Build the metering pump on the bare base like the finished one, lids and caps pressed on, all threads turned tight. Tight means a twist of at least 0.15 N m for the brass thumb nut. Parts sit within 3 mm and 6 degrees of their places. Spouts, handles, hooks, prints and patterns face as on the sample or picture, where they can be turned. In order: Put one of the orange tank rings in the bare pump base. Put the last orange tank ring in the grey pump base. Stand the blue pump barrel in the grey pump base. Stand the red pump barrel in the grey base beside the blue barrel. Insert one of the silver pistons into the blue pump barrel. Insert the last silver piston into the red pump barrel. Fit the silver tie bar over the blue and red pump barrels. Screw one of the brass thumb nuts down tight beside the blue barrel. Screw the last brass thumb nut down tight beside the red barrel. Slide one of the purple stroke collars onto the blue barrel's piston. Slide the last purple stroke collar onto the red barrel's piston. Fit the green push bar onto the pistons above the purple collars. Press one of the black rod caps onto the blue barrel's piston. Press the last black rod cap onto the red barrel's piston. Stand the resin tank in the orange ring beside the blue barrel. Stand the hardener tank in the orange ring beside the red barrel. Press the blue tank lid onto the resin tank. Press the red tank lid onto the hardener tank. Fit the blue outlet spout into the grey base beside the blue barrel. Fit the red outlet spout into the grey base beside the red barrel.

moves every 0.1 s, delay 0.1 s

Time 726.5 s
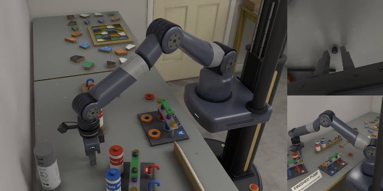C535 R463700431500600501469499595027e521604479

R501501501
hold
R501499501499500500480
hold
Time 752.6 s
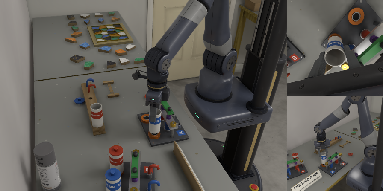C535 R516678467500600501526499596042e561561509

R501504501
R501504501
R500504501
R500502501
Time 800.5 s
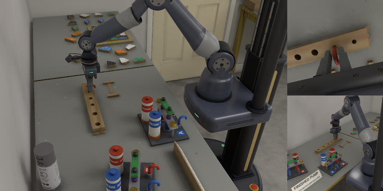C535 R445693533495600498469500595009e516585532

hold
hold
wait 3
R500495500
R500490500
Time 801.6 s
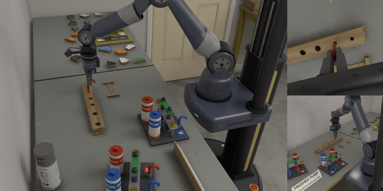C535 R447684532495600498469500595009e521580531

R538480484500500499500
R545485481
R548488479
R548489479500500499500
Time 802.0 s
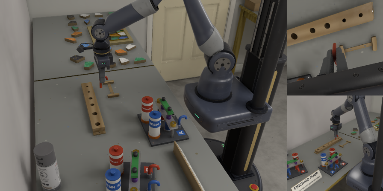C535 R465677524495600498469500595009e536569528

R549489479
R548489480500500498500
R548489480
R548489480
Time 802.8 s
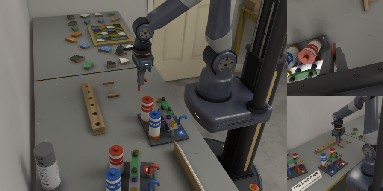C535 R507668507497600499469500595009e572557526

R547489479
R547491479
R545501480500500499500
R540513482
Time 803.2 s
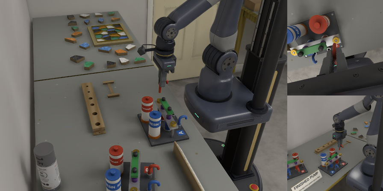C535 R528665498498600500469499595009e587557532

R530527486
R520536491
R510536495500500499500
R503529499
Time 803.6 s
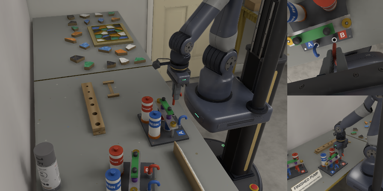C535 R537679494499600500469499595009e581556528

R500520500
R499513500
R500506501
R500502501
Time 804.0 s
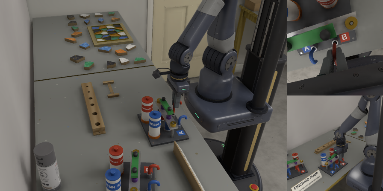C535 R538685494499600500469500595009e575557523

hold
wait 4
R499500501
hold
hold
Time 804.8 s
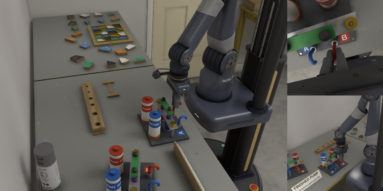C535 R537685494499600500469500595009e575557523

hold
R500501501
R500502501
R500504501
R500505501
R500505501
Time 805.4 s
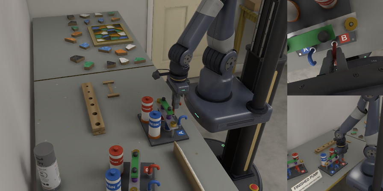C535 R537687494499600500469500595009e573557522

R500504501
R500503501
hold
hold
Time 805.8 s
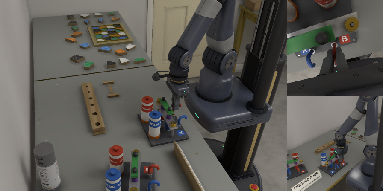C535 R537688494499600500469500595009e572557521

hold
R500504501
R500508501
R500510501
R501510501
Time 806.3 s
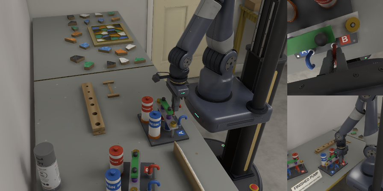C535 R537690494499600500469500595009e569558519

R501510501
R501510501
R501511501500500499500
hold
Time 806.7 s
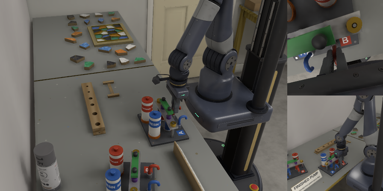C535 R537692494499600500469500595009e568558518

hold
R500506501
R500501501500500499510
R500500501
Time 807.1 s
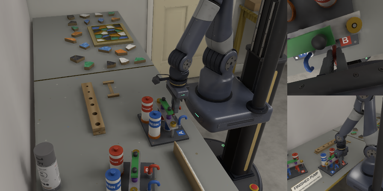C535 R537692494500600500469500595009e568558518

hold
hold
hold
hold
R500491500
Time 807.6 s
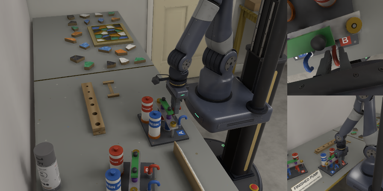C535 R537692495500600500469500595019e568558518

R500482500
R500470501
R500461501
R500455501
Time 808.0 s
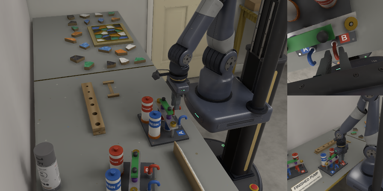C535 R537682495500600500469500595019e580556528

R500454500
R500454500
R499453500
R499454500
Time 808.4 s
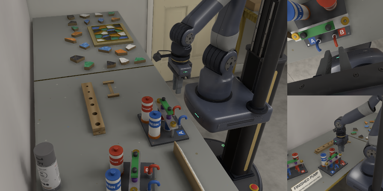C535 R537662495500600499469500595019e595558539

R500457500501500500540
R500467501501500500540
R499478501500500499540
R499489500500500499540
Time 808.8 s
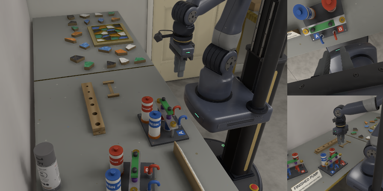C535 R537644495500600500469500595038e601559543

R500497500500500500540
R500500500500500500540
R500500500500500500534
hold
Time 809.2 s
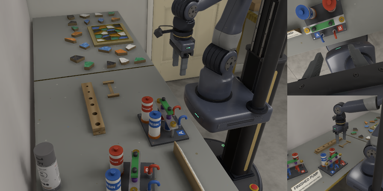C535 R537644495500600500469500595074e601559543

hold
hold
hold
hold
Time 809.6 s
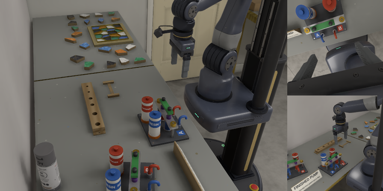C535 R537644495500600500469500595090e601559543

hold
hold
hold
hold
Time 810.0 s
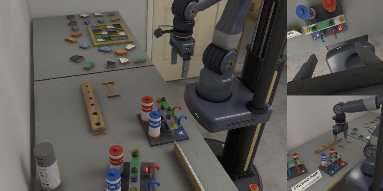C535 R537644495500600500469500595090e601559543

hold
hold
hold
hold
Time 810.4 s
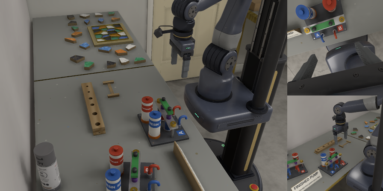C535 R537644495500600500469500595090e601559543

done
